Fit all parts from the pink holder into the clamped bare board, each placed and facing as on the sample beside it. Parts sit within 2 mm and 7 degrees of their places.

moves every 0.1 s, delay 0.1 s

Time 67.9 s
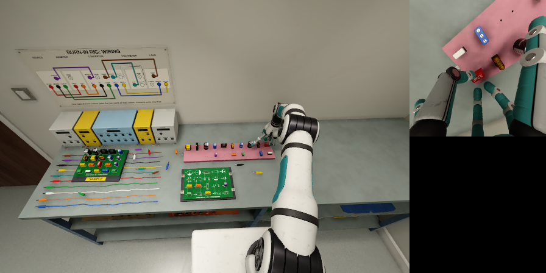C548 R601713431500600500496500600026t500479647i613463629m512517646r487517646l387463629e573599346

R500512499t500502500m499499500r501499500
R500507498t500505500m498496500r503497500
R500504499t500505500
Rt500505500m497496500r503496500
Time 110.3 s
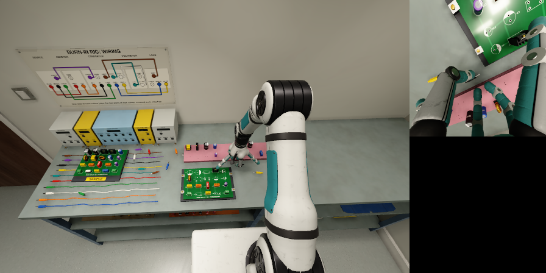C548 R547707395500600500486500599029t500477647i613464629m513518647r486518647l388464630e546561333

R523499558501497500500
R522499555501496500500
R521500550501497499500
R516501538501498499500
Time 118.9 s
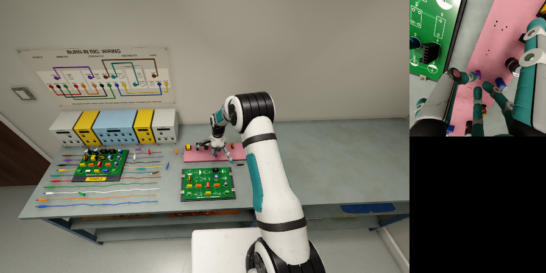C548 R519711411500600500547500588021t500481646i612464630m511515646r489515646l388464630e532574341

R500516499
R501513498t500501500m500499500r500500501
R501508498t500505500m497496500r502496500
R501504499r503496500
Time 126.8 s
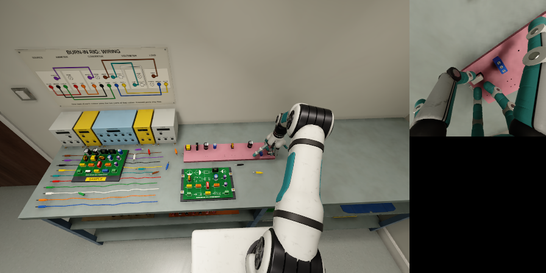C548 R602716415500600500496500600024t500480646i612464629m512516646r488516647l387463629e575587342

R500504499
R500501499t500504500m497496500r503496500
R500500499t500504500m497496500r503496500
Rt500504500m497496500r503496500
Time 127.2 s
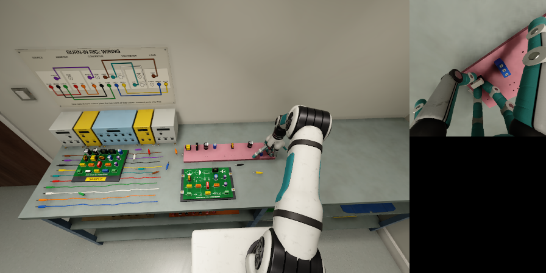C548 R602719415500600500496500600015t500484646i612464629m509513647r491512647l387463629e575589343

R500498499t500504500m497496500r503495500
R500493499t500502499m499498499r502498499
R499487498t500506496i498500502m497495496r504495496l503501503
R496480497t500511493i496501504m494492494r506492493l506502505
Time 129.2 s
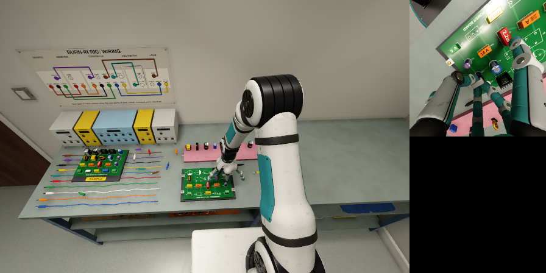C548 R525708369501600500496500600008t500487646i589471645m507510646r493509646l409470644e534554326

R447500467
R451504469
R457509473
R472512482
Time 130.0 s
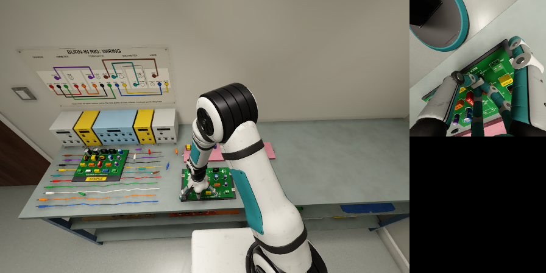C548 R494715351500600500496500600008t500487646i589471645m507510646r493509646l410471645e512556320

hold
hold
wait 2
R502499499
R503499499
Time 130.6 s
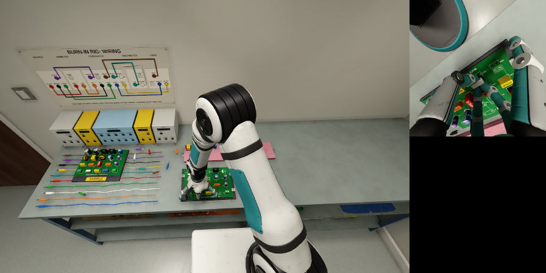C548 R493715351500600500496500600008t500487646i589471645m507510646r493509646l410471645e512557321

hold
hold
Rt500512493m496492495r504490494
hold
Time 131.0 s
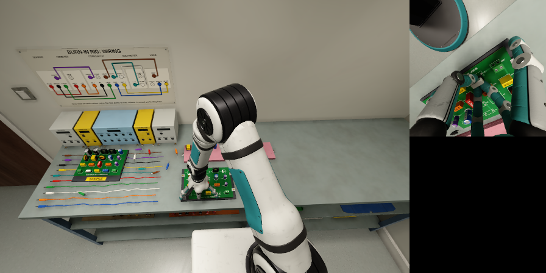C548 R494715351500600500496500600008t500487646i589471645m507510646r493509646l410471645e512557321

R501500500
R501503500
R501505499500499500500
R501505499
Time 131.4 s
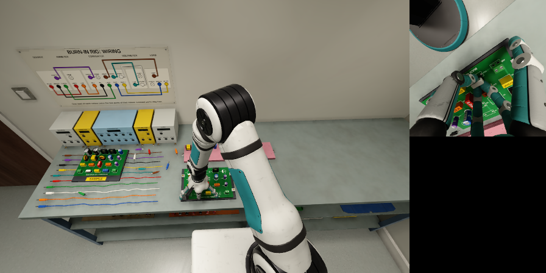C548 R494717351500600500496500600008t500487646i589471645m507510646r493509646l410471645e512557321

R501505499
R501504499
R501503499
R501502499
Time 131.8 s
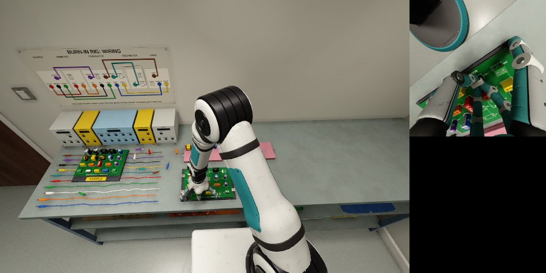C548 R494719351500600500495500600008t500487646i589471645m507510646r493509646l410471645e511559323

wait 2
Rt500506497m498496498r502495498
Rt500500501m500499500r500499500
Rt500499500m500501500r500501500
Rm501501500r500501500
Rt500499499r499501499
Rm501501499
Rt500495500i502500499m504504500r496504500l498499499
Rt500493500i512496493m505506500r495507500l488496493
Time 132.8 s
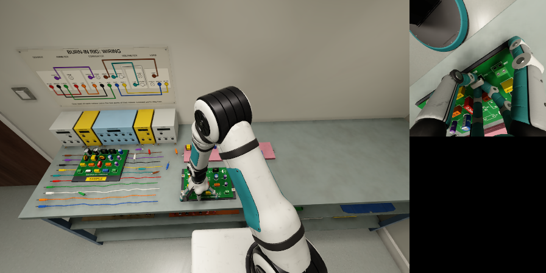C548 R494719351500600500495500600012t500485646i589471645m508511646r492511646l410471645e511560323

Rt500492500i516495491r494507500l485495491
Rt500493501i516495490m502503501r495507501l485495490
R501496500i513496490r499502501l488496491
R501489500t500498501i509497492r499501501l490497492
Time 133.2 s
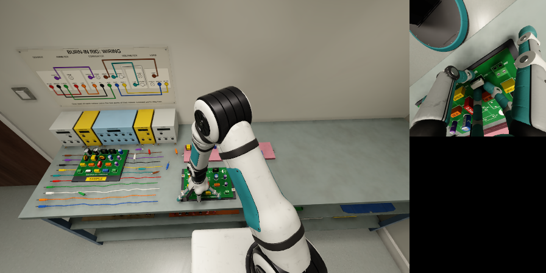C548 R494719351500600500495500600027t500477646i605466636m512516646r487518646l396466636e511560323

R500482502t500505498i505498496m498497498r503497498l495498496
R499476505t500510496i497501503m495494496r505493496l503501502
R497476517t500508497i495501504m497495497r504495497l505501504
R493482534t500499500i498501502m502502500r499502500l501500501
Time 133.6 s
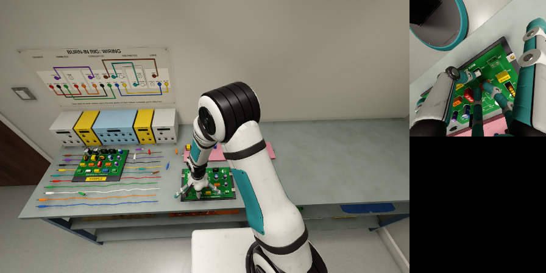C548 R493711353500600500495500600018t500482644i610464632m509513644r489514644l391465633e513555320

R489490549t500489502i503499497m507510502r494509502l496499496
R486495559t500486503i506498495m508512503r492511503l495499495
R486498562t500490502
R486499562
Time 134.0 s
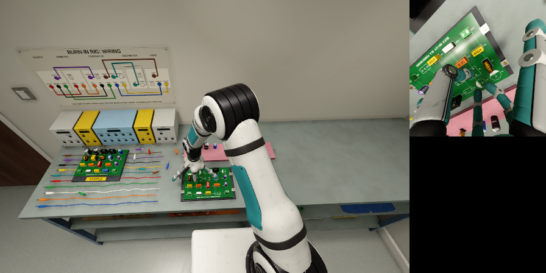C548 R488707376500600499495501600037t500473646i611464631m515521646r485522646l389464631e515559324

R486499561501501500500l499500500
R486499562m501501500
R487499560l500499500
R487499556
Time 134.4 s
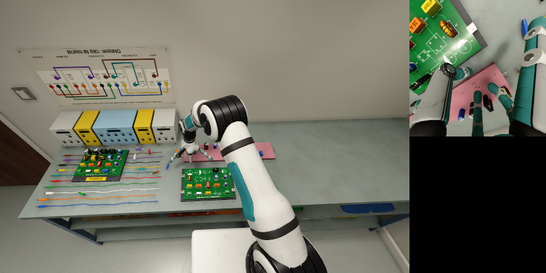C548 R482708403501600499496501600044t500470647i613463629m517524647r482524647l387464629e514573334

R488498550
R491499540l497499497
R494500528l497500498
R497502514
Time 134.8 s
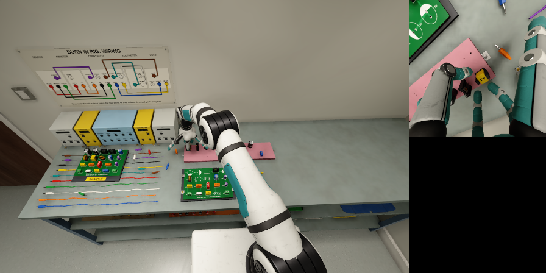C548 R477708423501600499496501600044t500470647i613463629m517524647r482524647l390464631e512592342

R499502504l498500498
R500502500
R501501499
hold
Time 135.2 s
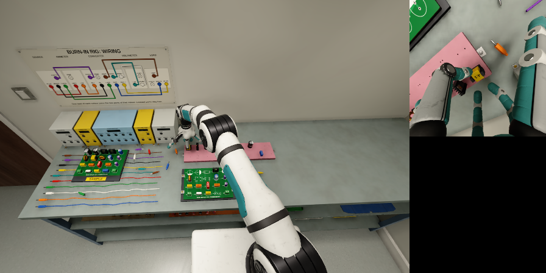C548 R476709425500600500496500600044t500470647i613463629m517524647r482524647l388464629e512597343

hold
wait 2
R501505499
R501510499
R501512499
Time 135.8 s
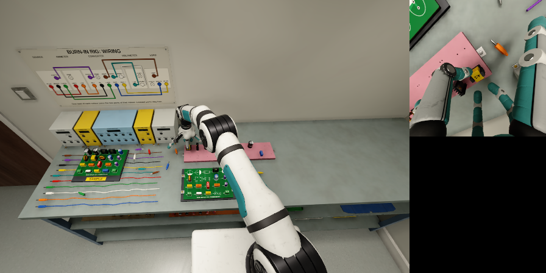C548 R476710426500600500496500600044t500470647i613463629m517524647r482524647l387464629e512598343

R501510499t500502500m499499500r501498500
R501507499t500505500m497496500r503496500
R501504499
Rt500505500m497496500r503496500
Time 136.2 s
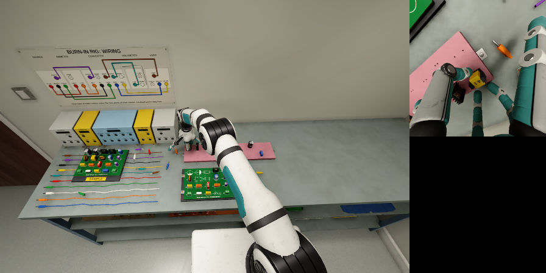C548 R476715425500600500496500600041t500472647i613463629m517523647r483523647l387464629e512602344

Rt500505500m497496500r503496500
Rt500505500m497496500r503496500
R501498499t500505500m497496500r503496500
R501493499t500505500m497496500r503495500
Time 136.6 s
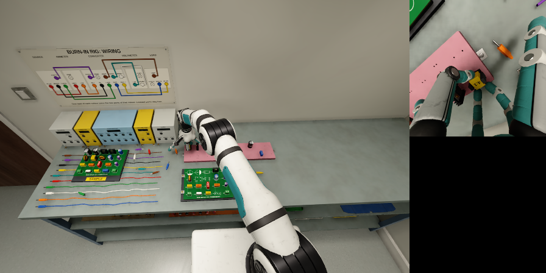C548 R476716425500600500496500600029t500478647i613463629m513519647r487519647l387464629e512602344

R501487498t500503499m499498499r502498499
R502482494t500507496i498501502m496494496r504494496l504501503
R504480488t500511493i495502505m494491494r506491494l506502505
R509485474t500512493i494502505r506491494l506502505
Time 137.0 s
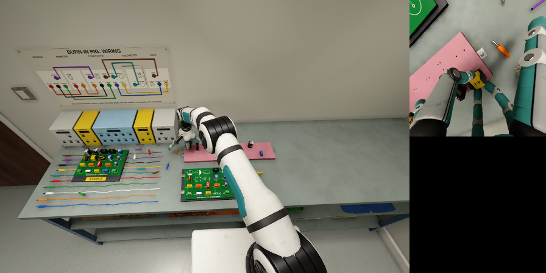C548 R476712424500600500496500600026t500479647i613463629m513517647r488517647l388464630e512597343

R513492461t500513493i494502505m494491495r506491495l506502505
R517496450i494502505l506502505
R519497444i494502505l506502505
R520498439i494502505l506502504
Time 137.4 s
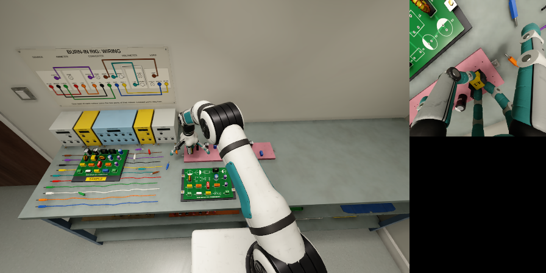C548 R481708409500600501496499600025t500480646i606466635m512517646r489517646l395466636e514579337

R521500437r505490495l506502504
R520502441l507502504
R518504447l507502504
R513506461l507502504
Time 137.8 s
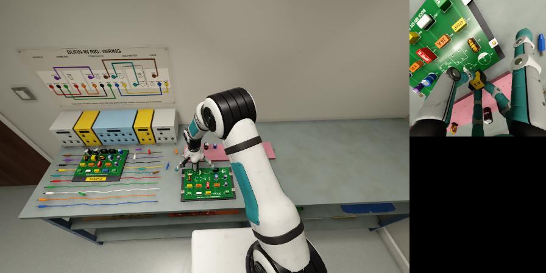C548 R489708384500600501496499600025t500480646i600468640m512517646r488517646l402468640e516563328

R508508478l506502503
R504507490
R502505496
R501502499
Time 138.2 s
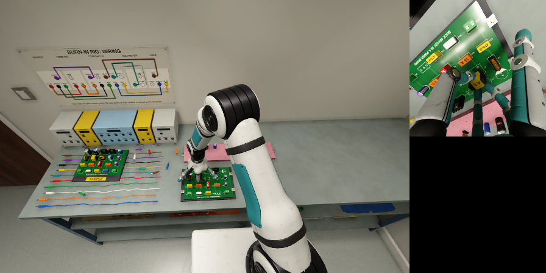C548 R493711373500600500496500600025t500480646i600468640m512517646r488517646l409471644e516561326

hold
hold
R501502499
R501505499
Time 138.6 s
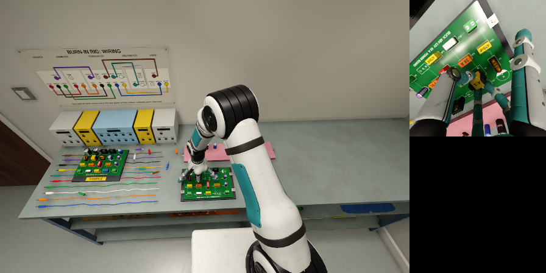C548 R493712373500600500496500600025t500480646i600468640m512517646r488517646l410471645e516561327

R501506499
R501505499m496490495r505490495l501500501
R501504499
R501503499
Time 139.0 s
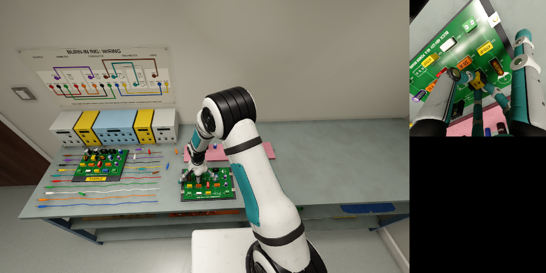C548 R493715372500600500496500600025t500480646i600468640m512517646r488517646l410471645e515563328

hold
hold
Rt500509496m496493497r503492497
Rt500503499m499498499r501497499
Rt500499500m501500500r500501500
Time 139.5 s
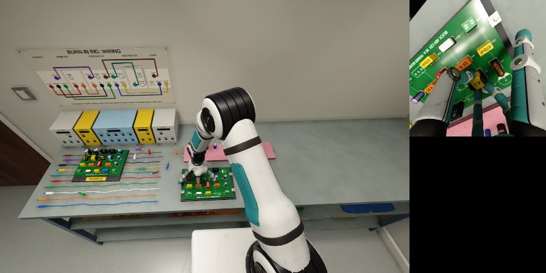C548 R493716372500600500496500600025t500480646i600468640m512517646r488517647l411471645e515564328

Rm501500500
Rm501501500r499501500
Rt500499500
Rt500497500m502502500r498502500
Rt500493499i504499497m504506499r496505499l492498496
Rt500492500i508497493m504506500r495506500l487496492
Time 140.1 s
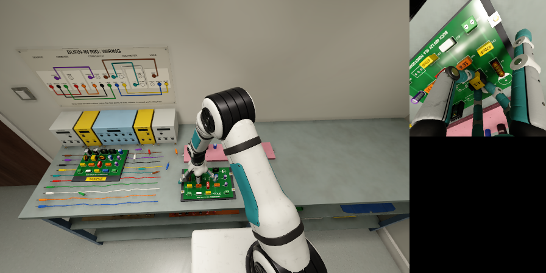C548 R493716372500600500496500600031t500476647i600468640m514519647r487519647l411471645e515564328

Rt500495500l484495489
Ri506498495l485495489
Ri506498495r499501500l489496491
R501498499
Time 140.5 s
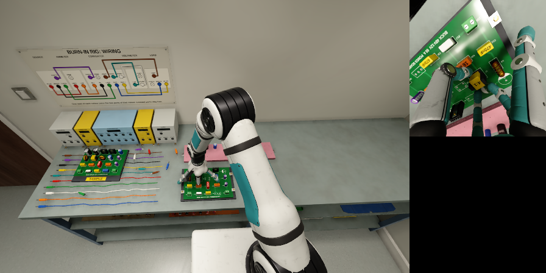C548 R493716372500600500496500600043t500470647i603466637m517524647r483524647l394466634e515564328

R501493499i510497491l495499496
R502488500
R504482502500498500500
R509480507500493500500t500502500i504499496m499498500r501498500
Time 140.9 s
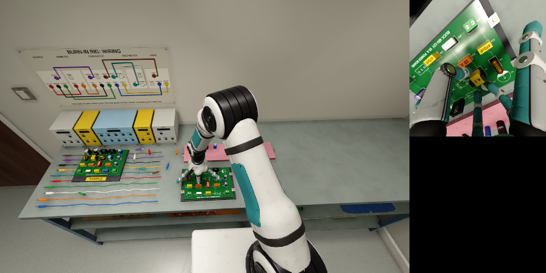C548 R493713373500600500496500600044t500470647i609465632m517524647r482524647l387464629e516562327

R520485519500484500500t500505500i503499497m497496500r503496500
R531491532500474500500t500505500r503496500
R540496541500467500500t500505500m497496500r503496500
R544498545500464500500t500502499m499498499r501498499
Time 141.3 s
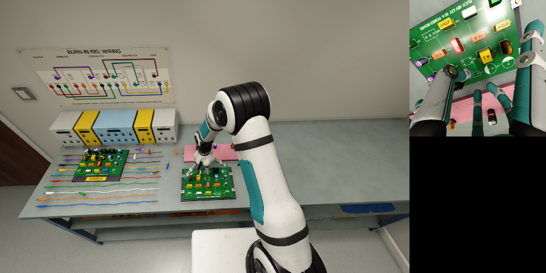C548 R503707383500600500466500594035t500474647i610464632m515521647r485521647l387464629e522560328

R545499546500462500500t500506498i501499499m497495498r503495498l503500503
R545499546500461500500t500501500i503499497m500499500r500499500l500499500
R545499546501461500500t500504499i502499498m498497499r502497499l501500501
R545499546501461500500t500506497i499501501m496495497r504495497l503501503
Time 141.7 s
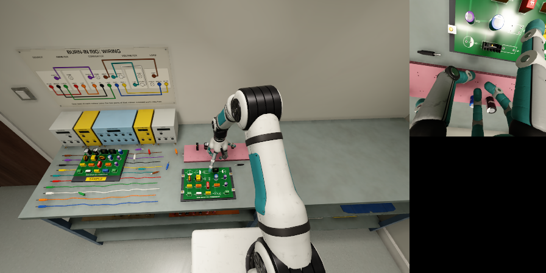C548 R522707404499600499421500561028t500478646i611464631m513518646r486518646l388463630e533567336

R544499545501462499500t500499500i502499498m500501500r500501500l500500499
R542499543501464499500t500497502i503499497m501502502
R534500534501471500500
R525501524501480500500r499501501l496499496
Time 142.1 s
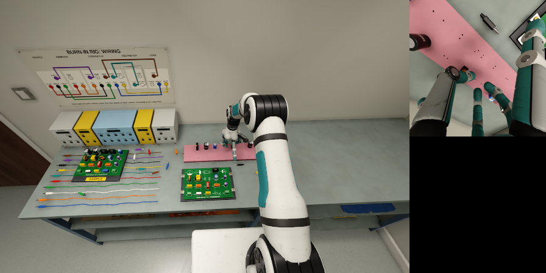C548 R541707423500600499401500510027t500478646i611464631m513518646r487518645l391464632e543578344

R513502512501489500500r500500501l496499496
R504503503
R500503500
R500501500
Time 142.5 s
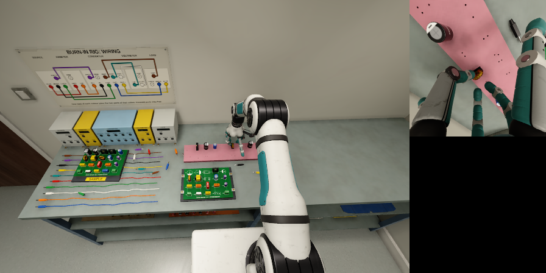C548 R545709428500600500400500496029t500477647i611464631m513519647r487518647l391465633e546584346

R501500499
hold
hold
R500499499500499500500
